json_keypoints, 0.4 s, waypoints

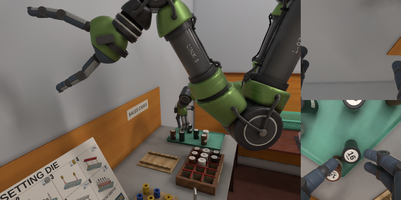R 550 -334 95, 0 0 -100, -71 71 1, 40, tips 0 -29 146, 12 28 146, -12 28 147. L 559 468 601, 88 46 -13, -11 -6 -99, 126, tips 0 75 145, 12 -74 147, -12 -74 147. Base. Camera 201 748 604, 44 -86 -28, -90 -44 -6
{"right": {"points": [550.1, -334.4, 215.4, 570.8, -355.1, 95.3, 528.3, -312.8, 95.6], "thumb": [0.0, -29.2, 145.8], "index": [11.5, 27.9, 146.5], "middle": [-11.5, 27.7, 146.5]}, "left": {"points": [454.0, 412.6, 616.3, 551.0, 463.6, 528.4, 567.7, 472.2, 673.3], "thumb": [0.0, 75.2, 145.4], "index": [11.5, -74.1, 146.5], "middle": [-11.5, -74.1, 146.5]}, "base": [0.0, 0.0, 0.000]}

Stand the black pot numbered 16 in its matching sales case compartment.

{"right": {"points": [549.9, -333.5, 193.2, 570.5, -354.2, 73.2, 528.7, -312.5, 73.3], "thumb": [0.0, -29.1, 145.9], "index": [11.5, 28.0, 146.4], "middle": [-11.5, 27.2, 146.4]}, "left": {"points": [453.5, 413.0, 616.4, 550.5, 464.0, 528.5, 567.2, 472.7, 673.3]}, "base": [0.2, 0.2, 0.000]}
